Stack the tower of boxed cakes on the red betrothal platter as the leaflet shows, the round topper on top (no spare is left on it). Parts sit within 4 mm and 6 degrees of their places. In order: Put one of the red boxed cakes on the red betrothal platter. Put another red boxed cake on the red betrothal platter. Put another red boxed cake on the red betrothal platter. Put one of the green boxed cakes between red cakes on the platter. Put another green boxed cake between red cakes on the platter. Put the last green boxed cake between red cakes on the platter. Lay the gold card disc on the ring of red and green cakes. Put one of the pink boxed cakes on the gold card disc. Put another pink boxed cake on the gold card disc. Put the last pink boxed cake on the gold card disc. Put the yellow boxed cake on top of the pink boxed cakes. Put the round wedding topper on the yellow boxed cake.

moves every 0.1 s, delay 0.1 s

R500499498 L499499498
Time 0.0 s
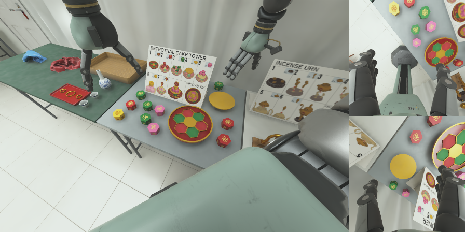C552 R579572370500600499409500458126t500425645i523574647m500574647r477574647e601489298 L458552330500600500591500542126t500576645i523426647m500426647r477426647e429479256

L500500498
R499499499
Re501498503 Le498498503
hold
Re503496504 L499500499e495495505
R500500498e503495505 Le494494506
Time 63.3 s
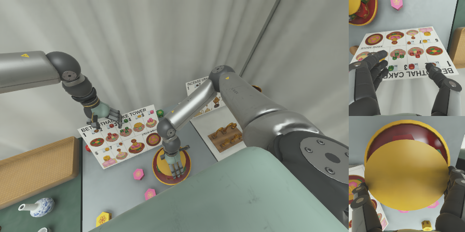C552 R500671302500600501542501409126t500409635i523586639m500589638r477586639e548567345 L423619330500600500403500474084t500551645i523450647m500450647r477451647e389522269

R501511500500500501500
R501509499
R501505500501500501500
R500502500
hold
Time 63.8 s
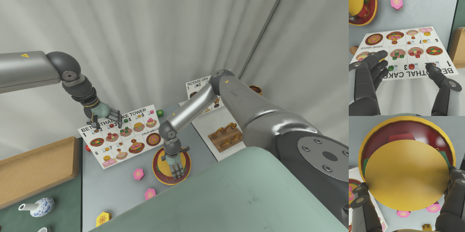C552 R500676302499600500542501409126t500409636i523587639m500589638r477587639e550570345 L423619330500600500403500474084t500551645i523450647m500450647r477451647e389522269

hold
R500501500t500507504i500496502m500492504r500496502
Rt500502502i500499501m500497502r500499501
Rt500499500i500501500m500501500r500501500
Rt500499500
Rt500499499i500500499m500500499r500500499
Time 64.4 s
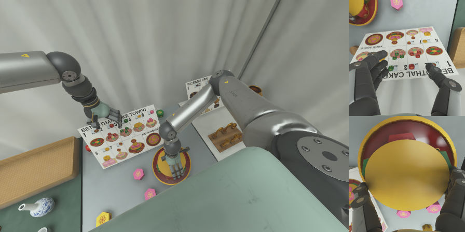C552 R500677302499600501542501409126t500408635i523588638m500591637r477589638e550571345 L423619331500600500403500474084t500551645i523450647m500450647r477451647e389522269

Rt500499499i500500499m500500499r500500499
Rt500497496i500502497m500503497r500503497
Rt500494494i500507495m500507495r500507494
R500497499t500493493i500512493m500508495r500510494
R500493499t500491492i500512493m500509494r500511493
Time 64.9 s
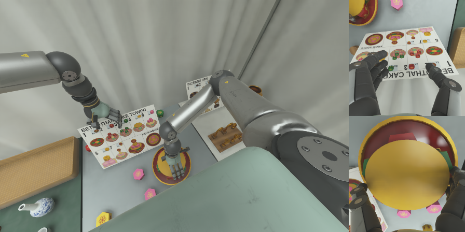C552 R500677302499600501542502409126t500406633i523591635m500594634r477591635e550571345 L423619330500600500403500474084t500551645i523450647m500450647r477451647e389522269

R500484499i500507495
R499477498500499499500t500496496i500502498
R492477496500497499500
R482481493500495500500
R466489489500490500500e462492496
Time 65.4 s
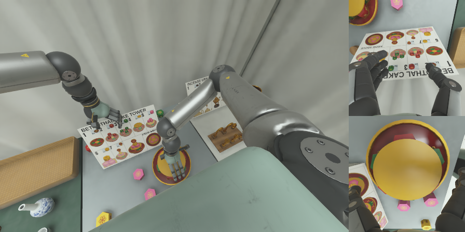C552 R498668302499600501544501410126t500398625i523601629m500602629r477602629e547565345 L423619330500600500403499474084t500551645i523450647m500450647r477451647e389522269

R453497486500486499500
R444504483500484499500
R441510481500483499500
R442518481500483500500
R445523482500483500500
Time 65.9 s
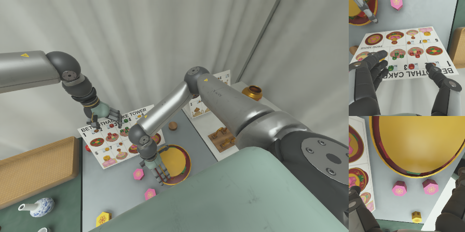C552 R473668295500600500565500424126t500398625i523601629m500602629r477602629e521565339 L423619330500600500403500474084t500551645i523450647m500450647r477451647e390522269

R455524486501486501500
R467521490501490501500
R481514494500494501500 L502499499
R493506498
R500502500
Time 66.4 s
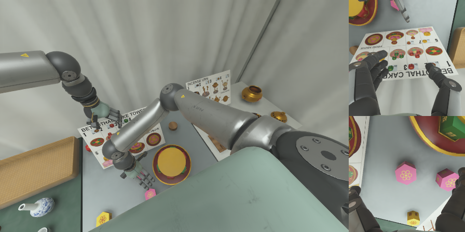C552 R451679288500600501581500441126t500398625i523601629m500602629r477602629e503573327 L424619330500600500403500474084t500551645i523450647m500450647r477451647e390522269

hold
hold
hold
hold
hold
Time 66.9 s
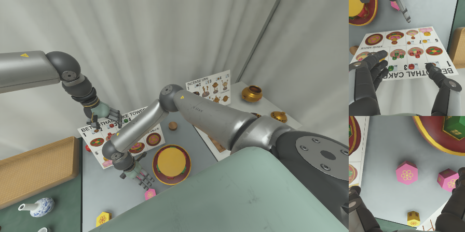C552 R451680288500600501581501441126t500398625i523601629m500602629r477602629e502573326 L423619330500600500403500474084t500551645i523450647m500450647r477451647e390522269

R502500500e499497500
R503500500
R502499500
hold
hold
hold
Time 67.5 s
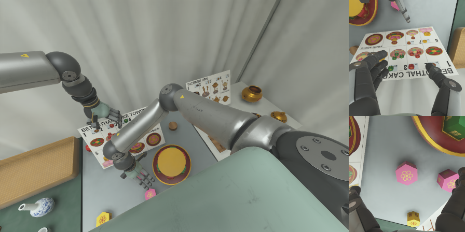C552 R451680288500600500581501441126t500398625i523601629m500602629r477602629e502572326 L423619330500600500403500474084t500551645i523450647m500450647r477451647e390522269

Rt500503504i500496503m500496503r500496503
R501500500t500507507i500492505m500492505r500492505
Rt500510509i500489507m500489507r500489507
Rt500512510i500488508m500488508r500488508
Rt500513509i500489507m500488507r500488507
Rt500513509i500490506m500490506r500490506
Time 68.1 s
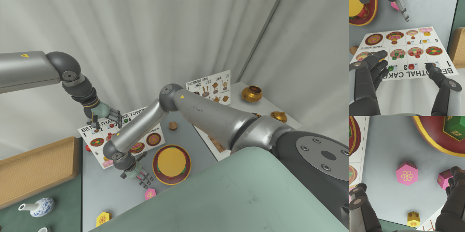C552 R451681288500600501581501441126t500407634i523589637m500591636r477590637e502572326 L424619330500600500403500474084t500551645i523450647m500450647r477451647e390522269

Rt500513508i500490506m500491506r500490506
Rt500512507i500489506m500490506r500490506
Rt500512505i500490505m500490506r500490506
Rt500510503i500490503m500488504r500490504
Rt500507502i500491502m500489502r500490502
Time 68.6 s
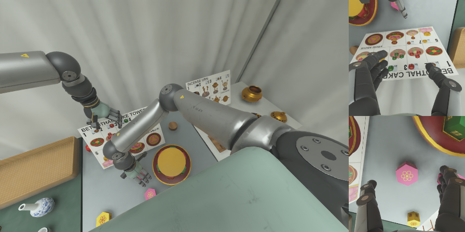C552 R451681288500600501581501441126t500426644i523573646m500574646r477574646e502572326 L424619330500600500403500474084t500551645i523450647m500450647r477451647e390522269

Rt500503501i500490501m500490501r500490501
Rt500502500i500490500m500491500r500490500
R502500499t500504500i500489500m500490500r500490500
R502503499500499500500t500507500i500489500m500489500r500489500
R502507499t500509500i500489500m500489500r500489500
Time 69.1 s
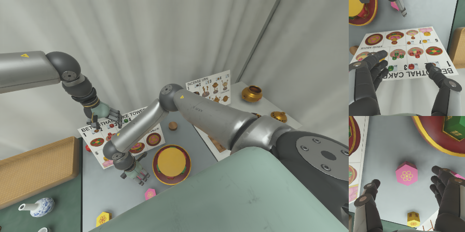C552 R451681288500600500581501441111t500431645i523559647m500560647r477560647e502572326 L424619330500600500403500474084t500551645i523450647m500450647r477451647e390522269

R501511499t500510500i500489500m500489500r500489500
R501514500t500510500i500488500m500489500r500489500
R501514500t500510500i500488500m500488500r500489500
R501513499t500510499i500488500m500488500r500488500
R501509499t500510499i500488500m500488500r500488500
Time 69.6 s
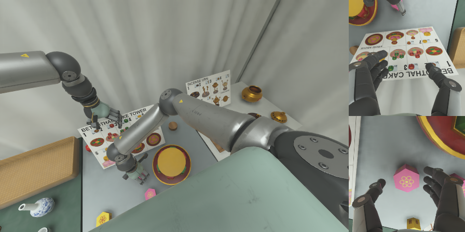C552 R451688288500600500581500442081t500444646i523542647m500543647r477543647e502576325 L424619330500600500403500474084t500551645i523450647m500450647r477451647e390522269

R501505500t500511500i500494500m500489500r500489500
R502502500t500511500i500495500m500495500r500495500
R502501499t500511500i500496500m500496500r500496500
Rt500510500
Rt500511500
